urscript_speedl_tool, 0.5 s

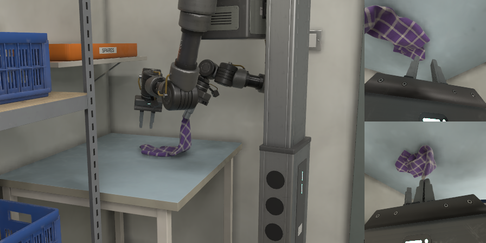R 14 290 1708, -45 89 -6, 64 27 -72, 2. L -153 328 1716, -14 95 27, -99 -12 -12, 30. Base. Camera 1236, 0 18 98, 100 1 0

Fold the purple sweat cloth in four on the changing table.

speedl(in_tool([0.045, -0.003, 0.019, -0.03, 0.10, 0.03]), a=5) # right
rq_move(253) # right
speedl(in_tool([-0.015, -0.061, 0.074, 0.04, -0.01, -0.38]), a=5) # left
rq_move(185) # left
set_base([0.000, 0.000, 0.000])
